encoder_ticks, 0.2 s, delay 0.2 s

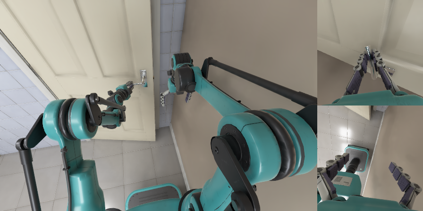R joints 2 12 114 0 90 -2, 504 -193 1068, 0 0 -100, 0 -100 0, 116. L joints -7 43 147 30 27 78, 768 30 994, 86 -33 -40, 47 19 86, 14. Torso joints 165. Camera 47 -14 1665, 60 -12 -79, -19 -98 0
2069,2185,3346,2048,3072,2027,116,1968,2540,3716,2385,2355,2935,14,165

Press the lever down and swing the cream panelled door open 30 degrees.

2069,2186,3345,2048,3072,2027,116,2020,2422,3793,2483,2417,2650,0,164
